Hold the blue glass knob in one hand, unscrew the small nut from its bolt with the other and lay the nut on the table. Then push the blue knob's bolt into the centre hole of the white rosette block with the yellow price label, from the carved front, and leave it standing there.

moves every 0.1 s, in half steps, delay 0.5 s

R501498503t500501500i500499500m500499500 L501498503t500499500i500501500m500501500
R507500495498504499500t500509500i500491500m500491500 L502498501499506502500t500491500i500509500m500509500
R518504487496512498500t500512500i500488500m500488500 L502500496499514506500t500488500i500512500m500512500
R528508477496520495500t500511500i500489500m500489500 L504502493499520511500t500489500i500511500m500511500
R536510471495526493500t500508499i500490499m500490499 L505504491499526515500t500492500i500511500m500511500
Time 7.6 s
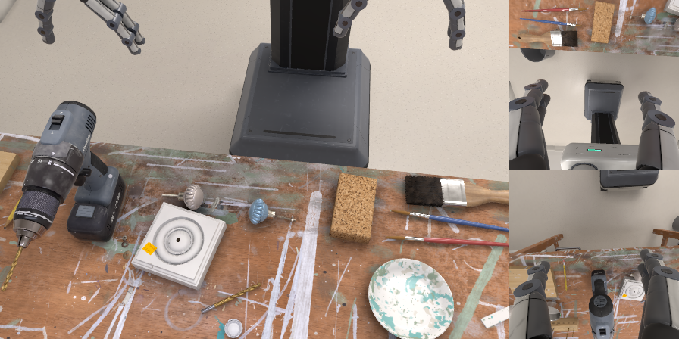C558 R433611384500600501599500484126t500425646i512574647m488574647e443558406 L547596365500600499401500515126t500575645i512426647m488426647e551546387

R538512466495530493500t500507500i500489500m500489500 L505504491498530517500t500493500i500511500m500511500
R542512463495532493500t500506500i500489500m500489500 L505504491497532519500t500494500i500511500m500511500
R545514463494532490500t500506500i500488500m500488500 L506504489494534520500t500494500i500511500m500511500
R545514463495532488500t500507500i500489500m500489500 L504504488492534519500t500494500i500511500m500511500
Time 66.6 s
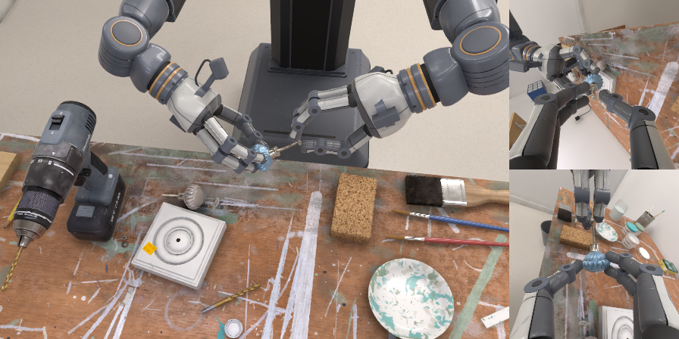C558 R497631340575547454477453415030t500476645i512524646m488522646e458602393 L516622341414550493548577458012t500515645i512486646m488485646e569594371

hold
hold
Lt500497500i500503500m500503500
L499498502t500496500i500504500m500504500
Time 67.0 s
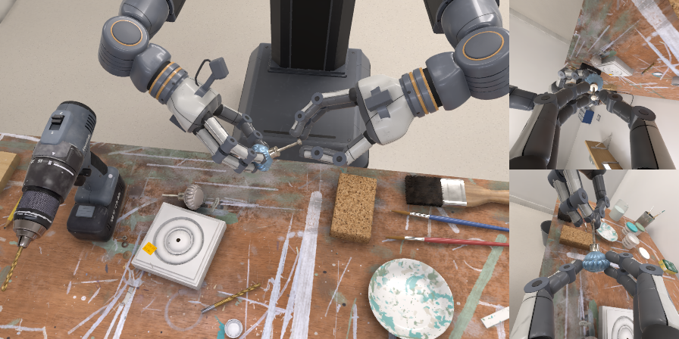C558 R497631340575547454477453415030t500476645i512524646m488522646e458602393 L516623340413550493519519404012t500515645i512486646m488485646e570595370

Lt500496500
L498498504507496499500t500496500i500504500m500504500
L500498504542476502500t500496500i500504500m500504500
L499496506579456506500t500501500i500504500m500504500
L499494506598444507500t500501500i500504500m500499500
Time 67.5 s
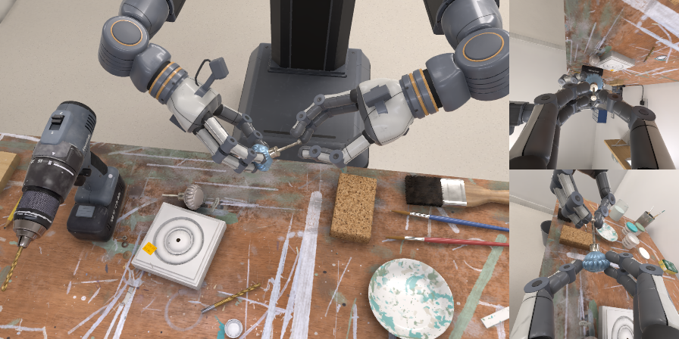C558 R497631340575547454477453415030t500476645i512524646m488522646e458602393 L516623340413549493512506401012t500515645i512487646m488486646e570595370

L498492508603440507500t500498499i500499500m500501499
L497492505604440508500t500494498i500501499m500504498
L497492505604440508500t500491497i500503498m500507498
L498492504604440508500t500492497i500505498m500507498
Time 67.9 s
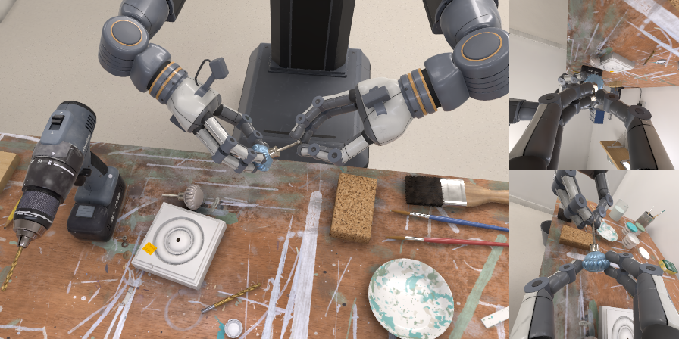C558 R497631340575547454477453415030t500476645i512524646m488522646e458602393 L516623340414550493518517403003t500510645i512491646m488490647e570595370

L498492504604440508500m500507497
L497490501604440508500m500508496
L496492498604440508500
L499492497604440508500m500508497
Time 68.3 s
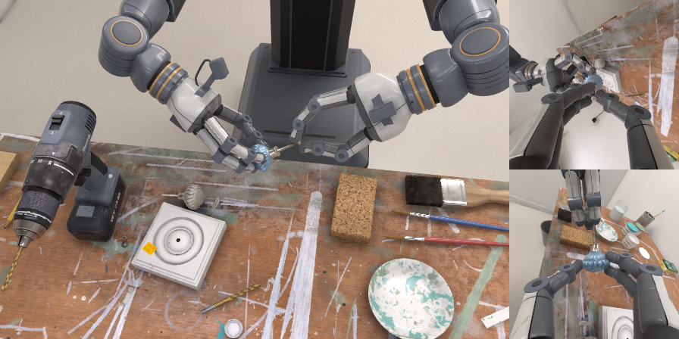C558 R497631340575547454477453415030t500476645i512524646m488522646e458602393 L516623341414550493547574451001t500510645i512493646m488490646e569594371

L499492497604440508500
L499492497604440508500
L500494496603440507500
L500496496603440507500
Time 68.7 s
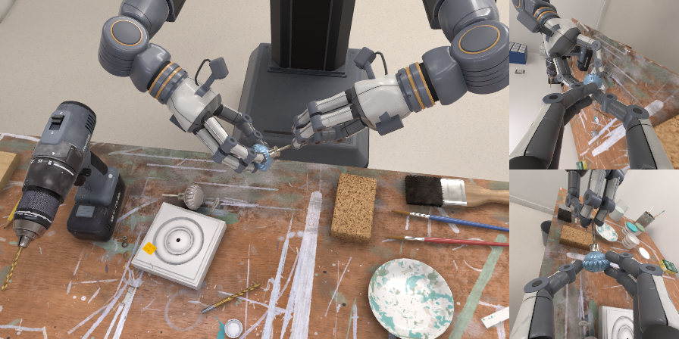C558 R497631340575547454477453415030t500476645i512524646m488522646e458602393 L515622341414550493545583533000t500508645i512497644m488491646e569593371

L502498496604440508500
L502500496604440508500
L505500496604440508500
L504500497604440508500
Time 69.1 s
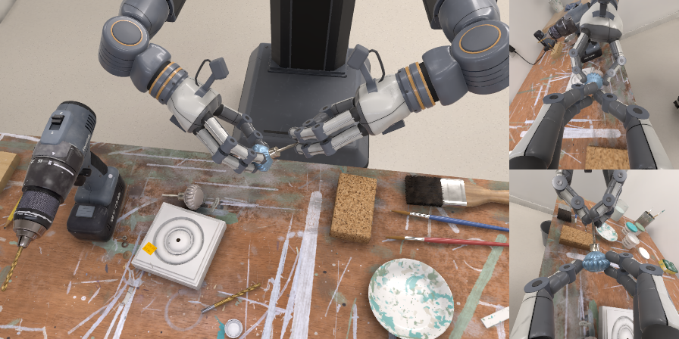C558 R497631340575547454477453415030t500476645i512524646m488522646e458602393 L515621340414550493513536593000t500508645i512497644m488491646e568593370

L504500497604440508500
L503502499604440508500
L504502500603440507500
L505502503603440507500
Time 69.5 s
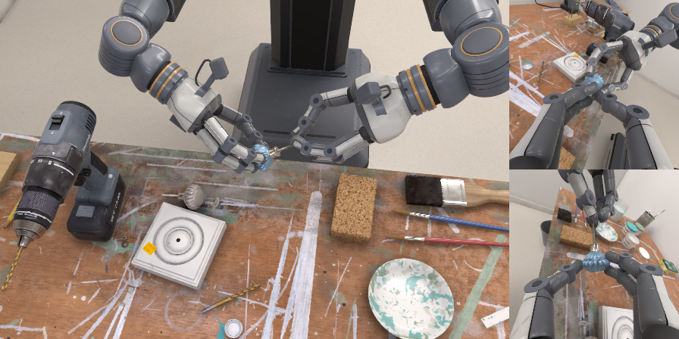C558 R497631340575547454477453415030t500476645i512524646m488522646e458602393 L515621339414550493472464589000t500508645i512497644m488491646e569593369

L504502505605440506500
L504502505604440508500
L503502506604440508500
L502500508604440508500
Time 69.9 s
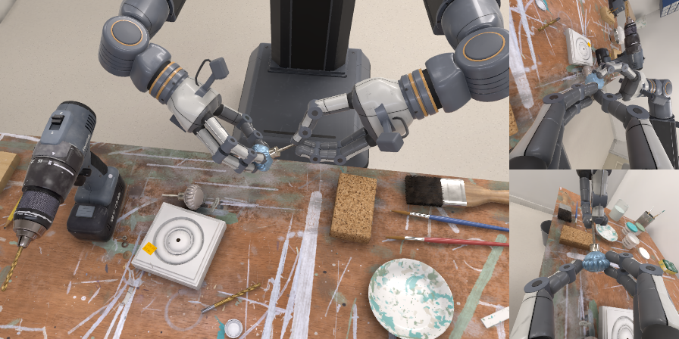C558 R497631340575547454477453415030t500476645i512524646m488522646e458602393 L515621338413549493451417526000t500508645i512497644m488491647e569593368

L501500507598444507500
L502498505563464504500
L501498503526486502500
L501496503504498500500
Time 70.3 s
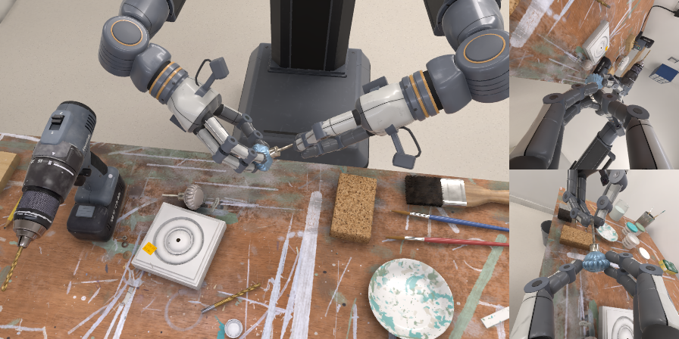C558 R497631340575547454477453415030t500476645i512524646m488522646e458602393 L516622338414550493462426445000t500508645i512497644m488491646e570594368

hold
hold
Lt500495498m500506497
L501496503497502501500t500498499i500501500m500502499
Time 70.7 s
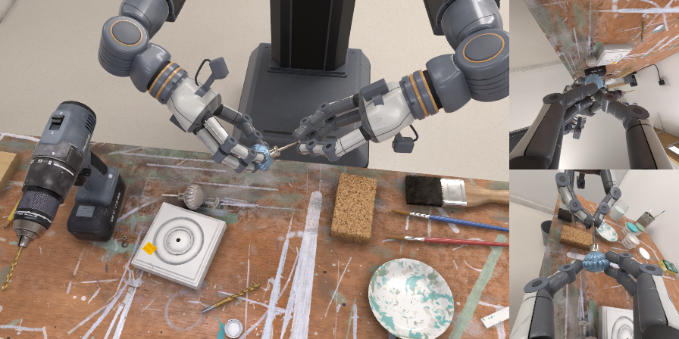C558 R497631340575547454477453415030t500476645i512524646m488522646e458602393 L516623339414550493494475404000t500508645i512497644m488491646e570595369

L502496501487506500500t500501500i500499500m500499500
L500498500471516498500t500502500i500497500m500498500
L498496499441534496500t500503500i500496500m500497500
L499494497411552493500t500504500i500495500m500496500
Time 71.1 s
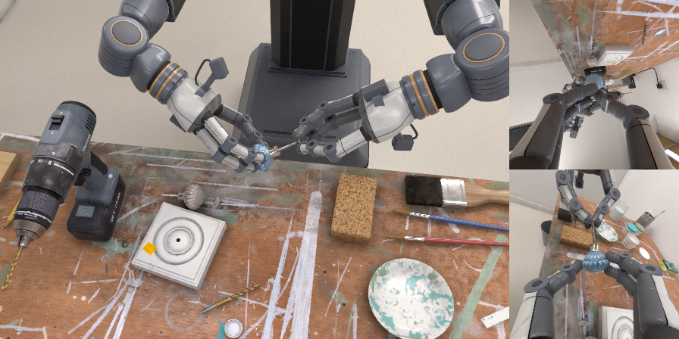C558 R497631340575547454477453415030t500476645i512524646m488522646e458602393 L516623339414550493495477403000t500508645i512497644m488491646e570595369

L499492497394560491500t500505500i500493501
L498492499389562491500i500493502m500498500
L496492500388562493500i500494502
L497492501388564493500
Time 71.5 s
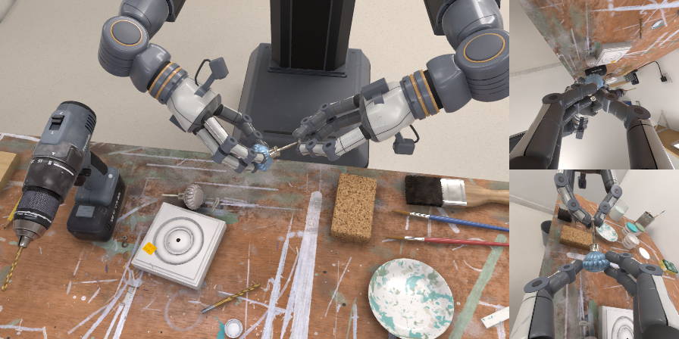C558 R497631340575547454477453415030t500476645i512524646m488522646e458602393 L516623339413549493487464408001t500510645i512496644m488489647e570595369

L497492501389564491500
L498492504389564491500
L497492505391562492500i500499500
L496492507390562494500
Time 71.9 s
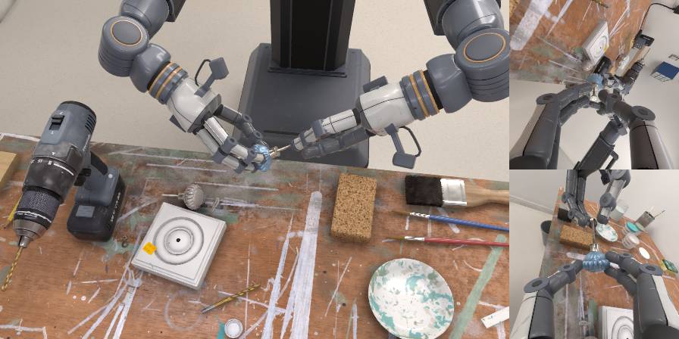C558 R497631340575547454477453415030t500476645i512524646m488522646e458602393 L516622338414550493455417467011t500515645i512489646m488486647e570594368

L496494507388564493500
L498496508389564491500
L500496509389564491500
L500498509391564492500
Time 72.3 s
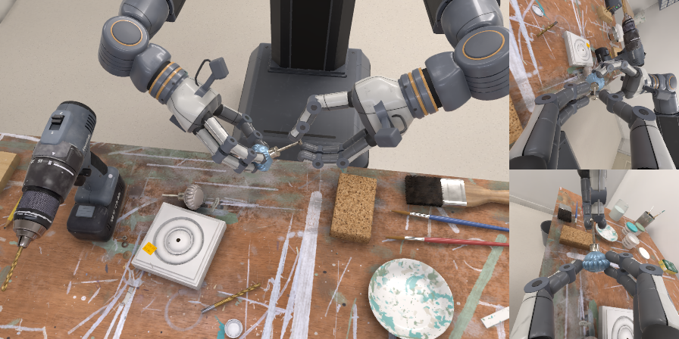C558 R497631340575547454477453415030t500476645i512524646m488522646e458602393 L515621338414550493454429553012t500515645i512486646m488486647e569593368

L501500507391564492500
L501500507388562493500
L503500506388562493500
L503502506389564491500
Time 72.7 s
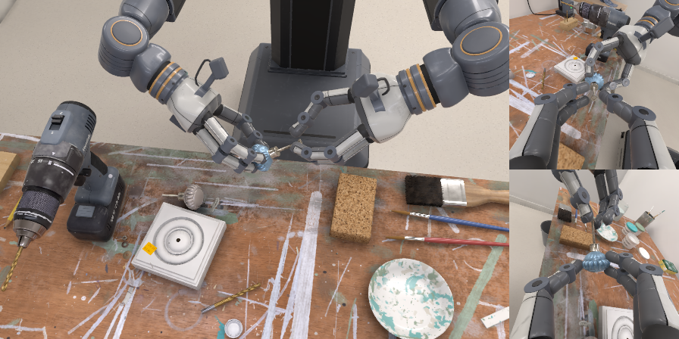C558 R497631340575547454477453415030t500476645i512524646m488522646e458602393 L515621339414550493488494599013t500515645i512486646m488486647e569593369

L503504504389564491500
Ri500475491 L503502504391564492500
L504502502391562492500
L504502500389562491500
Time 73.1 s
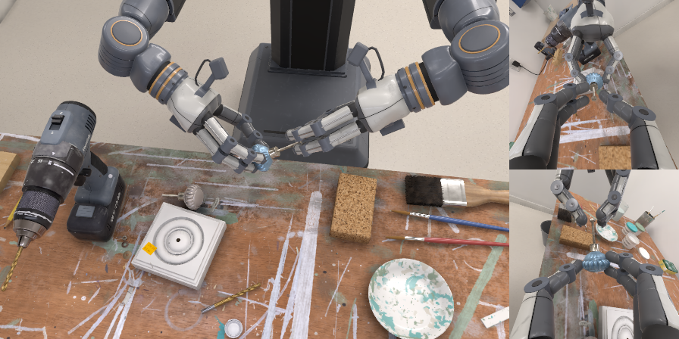C558 R497631340575547454477453415030t500476645i512524646m488522646e458602393 L515621341413549492530564571013t500515645i512486646m488486647e569593370

L503502499388564493500
L504500497389564491500
L502500496389562491500
L502500496396558492500
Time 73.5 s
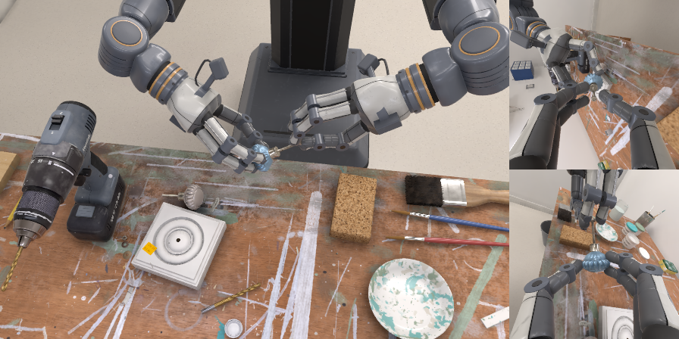C558 R497631340575547454477453415030t500476645i512524646m488522646e458602393 L515622341414550493550586490013t500515645i512486646m488486647e569594371

L501498498432540496500
hold
hold
hold
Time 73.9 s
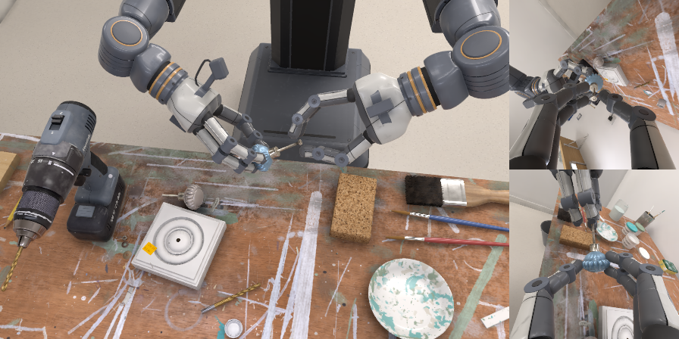C558 R497631340575547454477453415030t500476645i512524646m488522646e458602393 L516623340414550493532544416013t500515645i512486646m488486647e570595370

Lt500496500i500505500m500505500
hold
L501498503t500496500i500505500m500505500
Lt500496500i500505500m500505500
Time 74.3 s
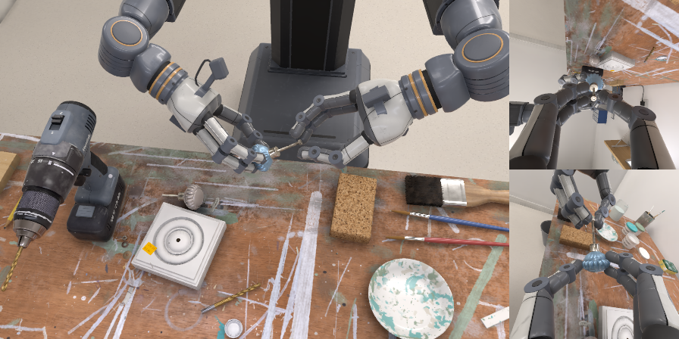C558 R497631340575547454477453415030t500476645i512524646m488522646e458602393 L516623340413550493512507401013t500515645i512486646m488486647e570595369

Lt500496500i500505500m500505500
Lt500501500i500505500m500501500
Lt500498499i500501499m500503498
Lt500495497i500502498m500505497
Lt500491496i500503497m500507497
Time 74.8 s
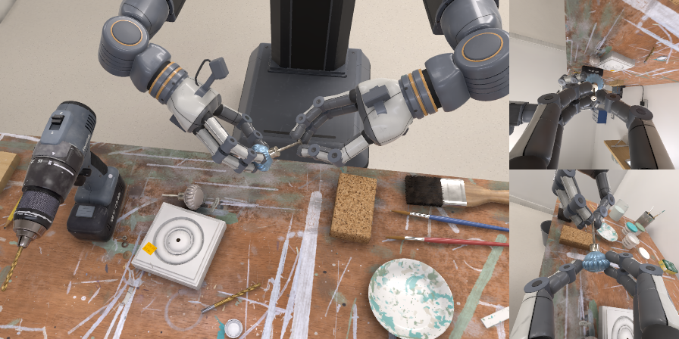C558 R497631340575547454477453415030t500476645i512524646m488522646e458602393 L516623340414550493512507401005t500512645i512490647m488490647e570595369

hold
hold
Lt500494498m500507497
L501496503520488501500i500501500m500508497
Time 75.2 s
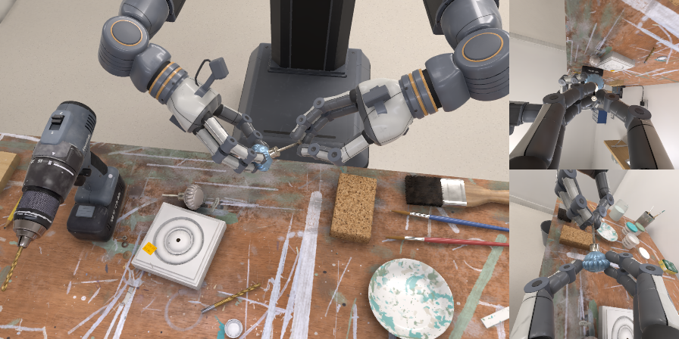C558 R497631340575547454477453415030t500476645i512524646m488522646e458602393 L516623340414550493512507401001t500511646i512495647m488491647e570595369

L500496504559466504500
L501494507591448508500
L498494508603440507500
L499494506604440508500
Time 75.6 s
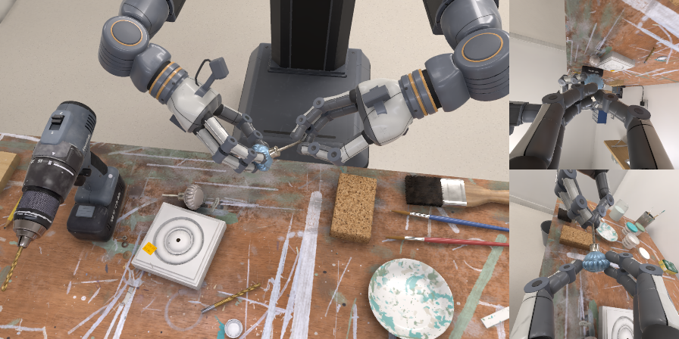C558 R497631340575547454477453415030t500476645i512524646m488522646e458602393 L516623340414550493512507401000t500509644i512497644m488491647e570595369

L497492505604440508500
L498492504604440508500
L498490504604440508500
L499490502604440508500
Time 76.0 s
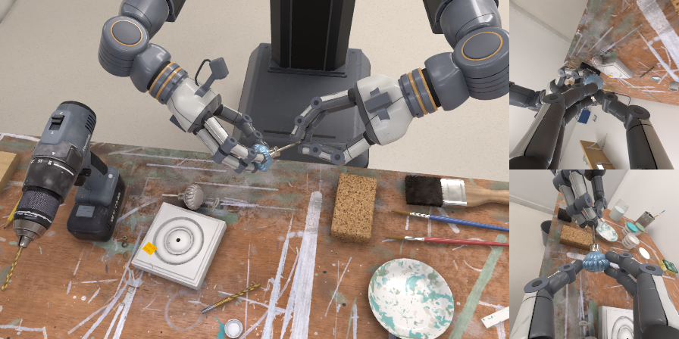C558 R497631340575547454477453415030t500476645i512524646m488522646e458602393 L516623340413550493530541414000t500509645i512497644m488491647e570595370

L498492499604440508500
L498492499604440508500
L498492499604440508500
L499492497604440508500
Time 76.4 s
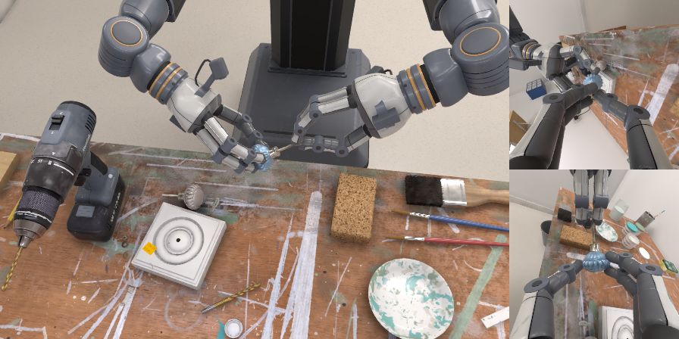C558 R497631340575547454477453415030t500476645i512524646m488522646e458602393 L516622341414550493550584481000t500509645i512497644m488491647e569594371

L500494496604440508500
L500496496604440508500
L502496496604440508500
L502498496604440508500
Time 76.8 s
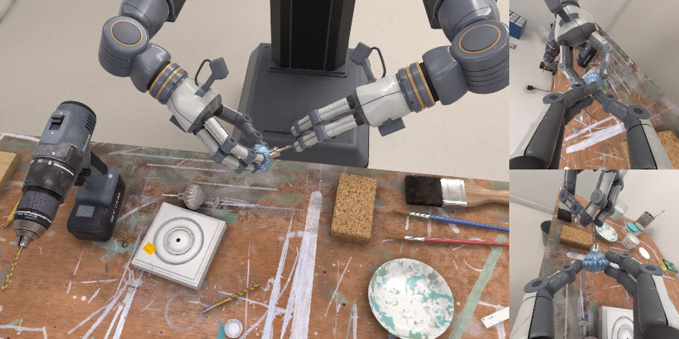C558 R497631340575547454477453415030t500476645i512524646m488522646e458602393 L515621340414550493536571561000t500509645i512497644m488491647e569593371

L502498496603440507500
L504500497603440507500
L504500497604440510500
L505502498604440510500
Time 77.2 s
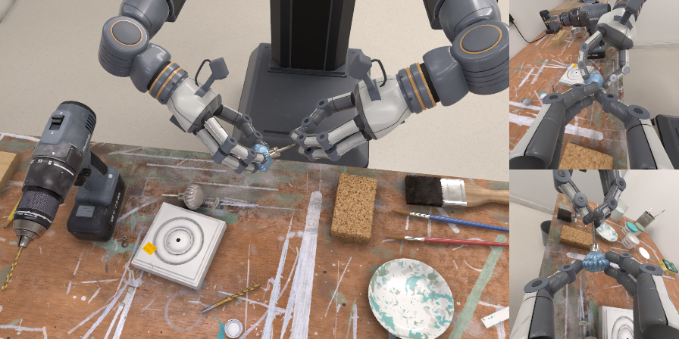C558 R497631340575547454477453415030t500476645i512524646m488522646e458602393 L515621339414550493497509600000t500509645i512497644m488491647e569592369

L504502500604440508500
L504502502605440506500i500502500m500509496
L504502502604440508500
L504502505603440507500
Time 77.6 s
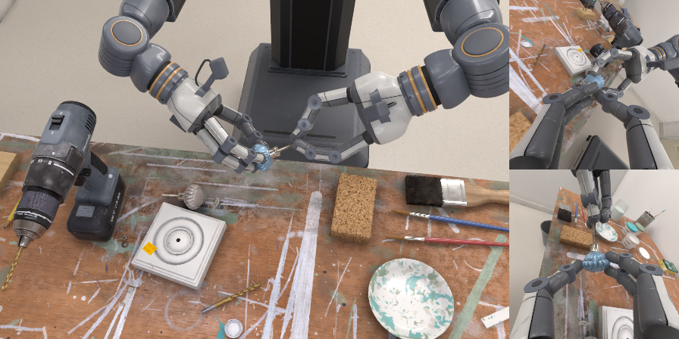C558 R497631340575547454477453415030t500476645i512524646m488522646e458602393 L515621338414550493460442571000t500508645i512497644m488491647e569593368

L503502506603440507500
L503500506604440508500
L503500506604440508500
L502498505583454506500
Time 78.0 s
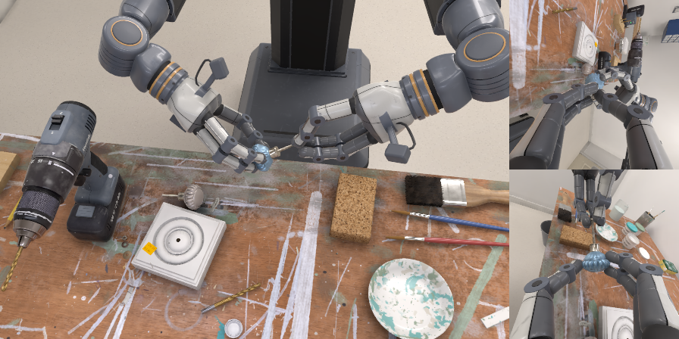C558 R497631340575547454477453415030t500476645i512524646m488522646e458602393 L516622338414550493451413494000t500508645i512497644m488491647e569594368

Ri500475490m500477491 L500498504544476503500
hold
hold
hold
